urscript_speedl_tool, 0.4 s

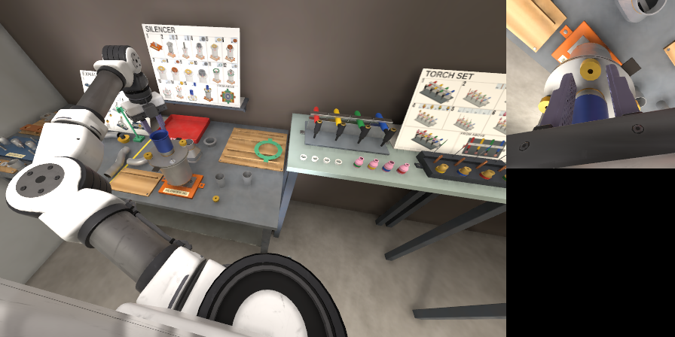R -339 375 505, -1 100 -1, 66 1 75, 35. Base. Head 11 49. Camera 610, 0 75 66, 100 0 0

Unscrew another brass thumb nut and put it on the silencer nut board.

speedl(in_tool([-0.008, 0.001, 0.056, 0.00, 0.00, 0.00]), a=5)
rq_move(175)
set_base([0.000, 0.000, 0.000])
set_head([0.00, 0.00])
